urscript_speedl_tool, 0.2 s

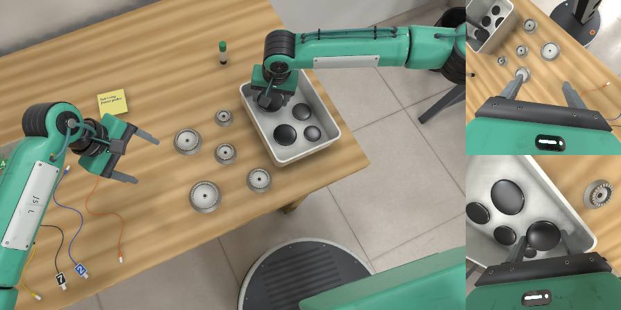R 102 836 461, 0 100 -1, -99 0 17, 71. L -195 697 237, 48 88 0, -47 26 -84, 84. Camera 1679, 0 94 34, 100 0 0

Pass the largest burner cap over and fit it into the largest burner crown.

speedl(in_tool([0.015, 0.004, -0.184, 0.01, -0.01, -0.13]), a=5) # right
rq_move(102) # right
speedl(in_tool([0.042, 0.029, 0.076, 0.29, 0.21, -0.50]), a=5) # left
rq_move(60) # left
